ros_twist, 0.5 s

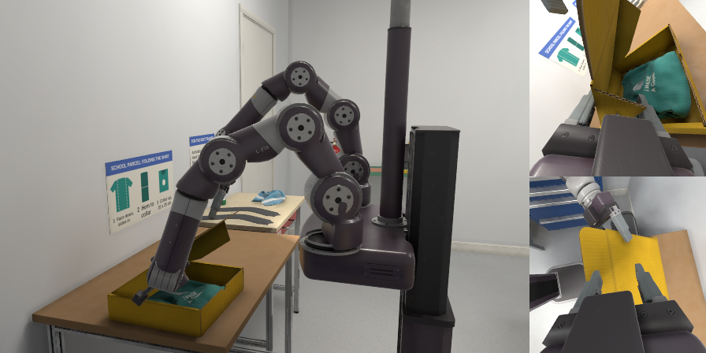R 446 22 300, 18 50 -85, 98 -4 19, 61. L 483 121 171, 42 -85 -31, -56 2 -83, 69. Base. Camera -45 1014 580, 29 -94 -16, -96 -29 0

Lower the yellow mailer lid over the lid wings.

right_twist: {linear: {x: -0.005, y: 0.065, z: -0.012}, angular: {x: 0.00, y: -0.01, z: 0.00}}
right_gripper: {position: 0.064}
left_twist: {linear: {x: 0.000, y: 0.000, z: 0.000}, angular: {x: 0.00, y: 0.00, z: 0.00}}
left_gripper: {position: 0.061}
cmd_vel: {linear: {x: 0.000, y: 0.000}, angular: {z: 0.000}}
